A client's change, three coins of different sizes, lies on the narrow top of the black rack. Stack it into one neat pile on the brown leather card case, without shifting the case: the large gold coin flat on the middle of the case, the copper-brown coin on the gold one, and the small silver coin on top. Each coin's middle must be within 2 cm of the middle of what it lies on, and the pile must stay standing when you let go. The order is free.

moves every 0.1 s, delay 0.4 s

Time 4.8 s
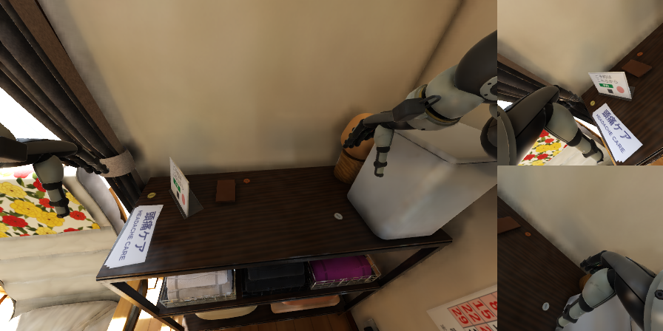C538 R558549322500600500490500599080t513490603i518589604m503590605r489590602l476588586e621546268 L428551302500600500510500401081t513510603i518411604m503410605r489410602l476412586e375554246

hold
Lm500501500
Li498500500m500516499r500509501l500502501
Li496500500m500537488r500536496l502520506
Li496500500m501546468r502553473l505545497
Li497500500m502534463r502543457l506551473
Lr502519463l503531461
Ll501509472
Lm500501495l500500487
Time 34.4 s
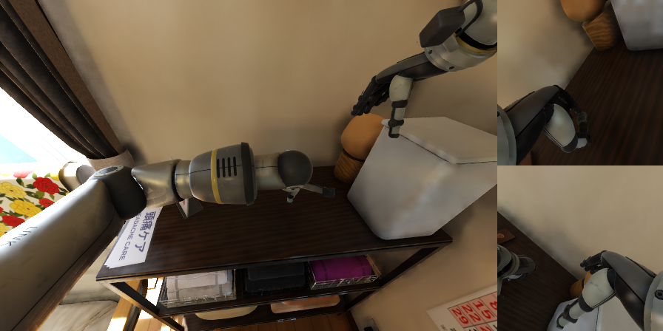C538 R557531326500600500490500599080t513490603i518589604m503590605r489590602l476588586e618534276 L527593335500600500472500404010t514476590i515446592m506463555r492465548l482465543e441553300

L452504514499491501500e468499487
L456507513500491501500e472501487
L461508511500491500500e477502488
L469510509500491500500e483504491
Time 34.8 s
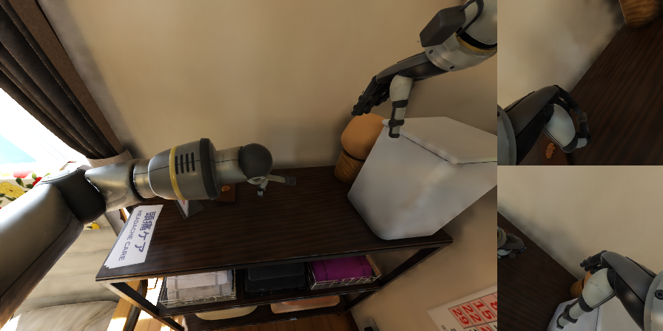C538 R557531326500600500490500599080t513490603i518589604m503590605r489590602l476588586e618534276 L506592341500600500485501401010t514476590i515446592m506463555r492465548l482465543e425553297

L476511507500491500500e490504493
L485511504500493500500
L492509502501495500500
L497508501
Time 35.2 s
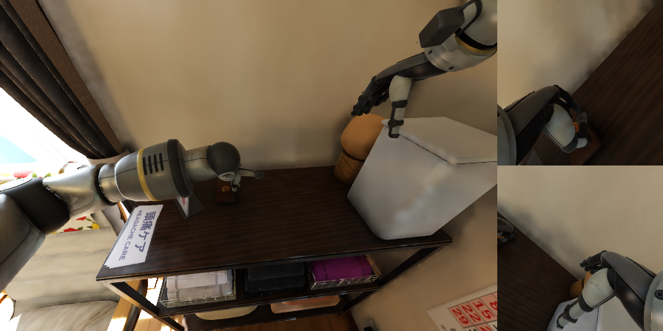C538 R557531326500600500490500599080t513490603i518589604m503590605r489590602l476588586e618534276 L487595346500600500499500400010t514476590i515446592m506463555r492465548l482465543e413553292

L499505501
hold
hold
hold
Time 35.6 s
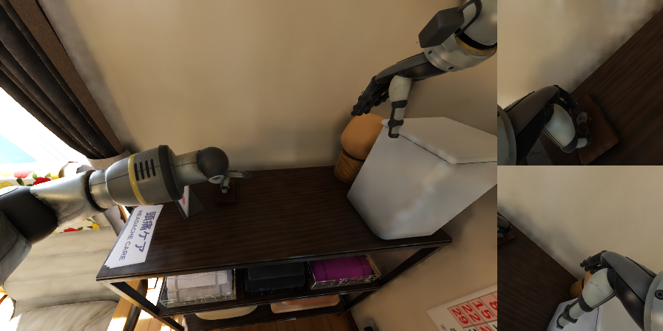C538 R557531326500600500490500599080t513490603i518589604m503590605r489590602l476588586e618534276 L480599349500600500510500400010t514476590i515446592m506463555r492465548l482465543e410555289

hold
hold
Lt500498499i501505498
Lt500499500i501502499
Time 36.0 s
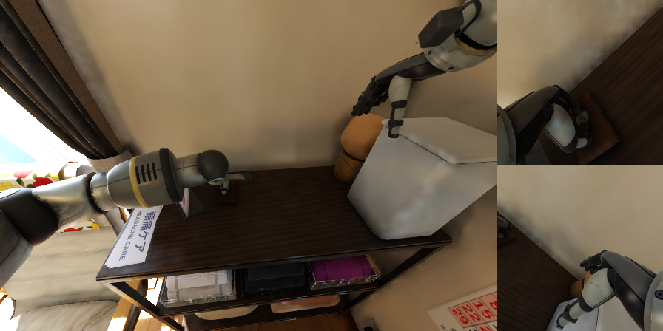C538 R557531326500600500490500599080t513490603i518589604m503590605r489590602l476588586e618534276 L479600349500600501510501401010t514476590i515446592m506463555r492465548l482465543e410556289

Lt500500499i500499500
Lt500501500
hold
Lt500503500i500497500m500500502r500500502l500500501
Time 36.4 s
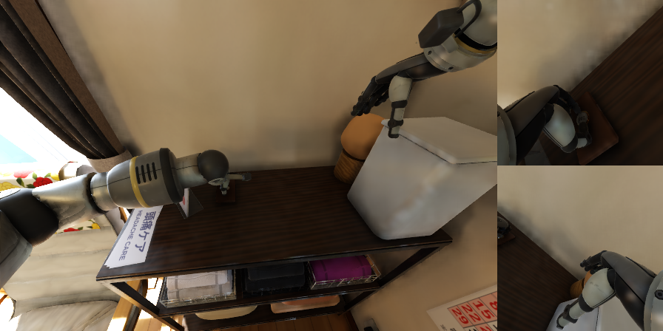C538 R557531326500600500490500599080t513490603i518589604m503590605r489590602l476588586e618534276 L479601349500600500510500401010t514476590i515446592m506463555r492465548l482465543e410556289

Lt500505501i499494500m500501504r500500503l500502502
Lt500504500m500500505r500501503l500501502
Lm500500505r500500503l501502503
Lr500500502
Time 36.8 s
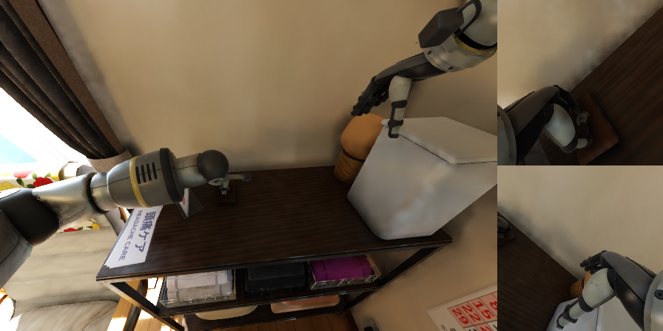C538 R557531326500600500490500599080t513490603i518589604m503590605r489590602l476588586e618534276 L479601349500600500510500401011t514477590i515445592m506463555r492465548l482465543e410556289

Lr500500502l501501502
L500499500m500500501r500500502
L500496500l500500502
L500491500r500500501
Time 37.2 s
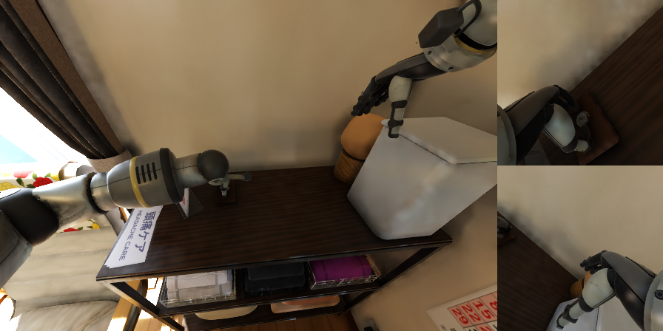C538 R557531326500600500490500599080t513490603i518589604m503590605r489590602l476588586e618534276 L479601349500600500510500401018t514482590i514440592m506463560r492465552l482467546e410556289

L500486499r500501501
L499478497
L498471494
L496465489e493481501
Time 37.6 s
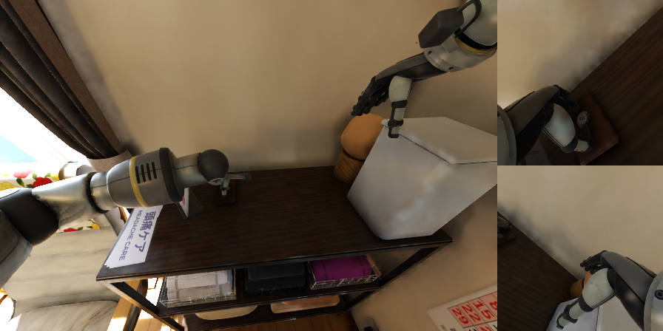C538 R557531326500600500490500599080t513490603i518589604m503590605r489590602l476588586e618534276 L480600349500600500510500400018t514482590i514439592m506463562r492465554l482468548e410555289

L495460484e491478500
L494461480e490480498
L493465477e489483496
L493475477
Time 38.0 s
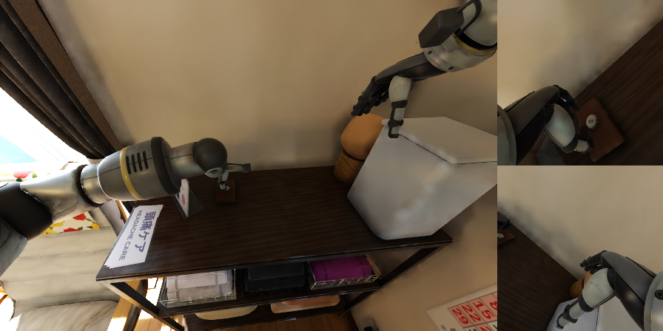C538 R557531326500600500490500599080t513490603i518589604m503590605r489590602l476588586e618534276 L479591347500600501510501401018t514482590i514439592m506463562r492466555l482468549e409552290

L494485480
L496493487
hold
L500500499
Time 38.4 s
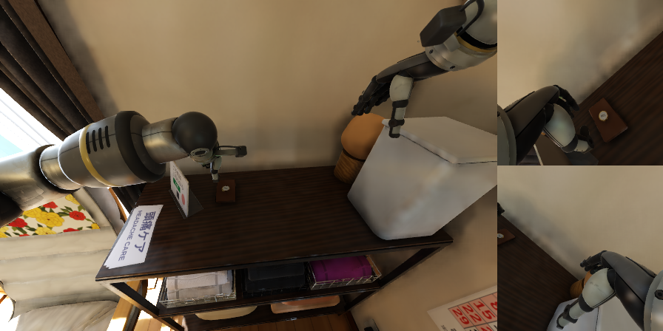C538 R557531326500600500490500599080t513490603i518589604m503590605r489590602l476588586e618534276 L477575339500600501510501401018t514482590i514439592m506463562r492466555l482468549e404543288

hold
hold
hold
hold
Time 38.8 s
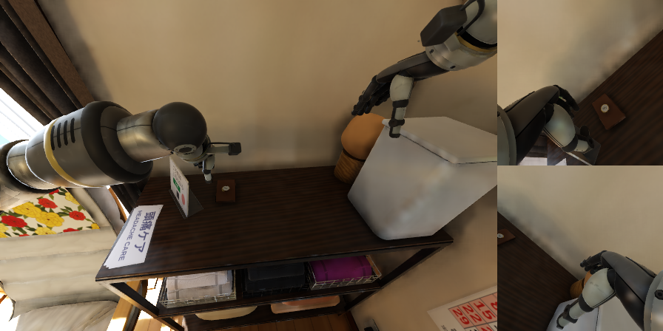C538 R557530326500600500490500599080t513490603i518589604m503590605r489590602l476588586e618534276 L475570333500600501510501401018t514482590i514439592m506463562r492466555l482468549e401541287

hold
hold
hold
hold
hold
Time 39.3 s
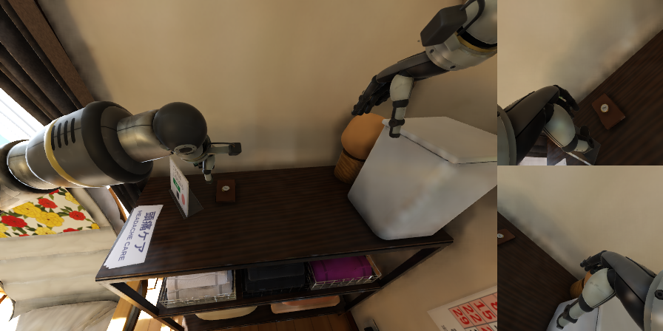C538 R557530326500600500490500599080t513490603i518589604m503590605r489590602l476588586e618534276 L475570333500600500510500400018t514482590i514439592m506463562r492466555l482468549e401541287

hold
hold
hold
hold
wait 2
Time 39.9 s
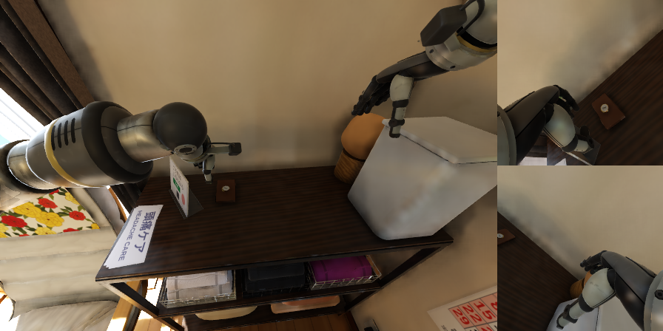C538 R557530326500600500490500599080t513490603i518589604m503590605r489590602l476588586e618534276 L475570333500600500510500400018t514482590i514439592m506463562r492466555l482468549e401541287

hold
hold
